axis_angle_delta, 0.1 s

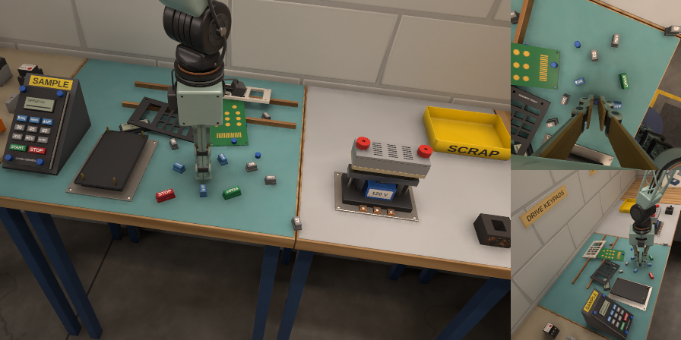R 605 -291 28, 0 0 -100, -97 -22 0, 12. Camera -35 -448 669, 71 5 -70, 13 -99 6

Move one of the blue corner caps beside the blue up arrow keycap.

position: 0.0 0.0 0.0; gripper: 2.3
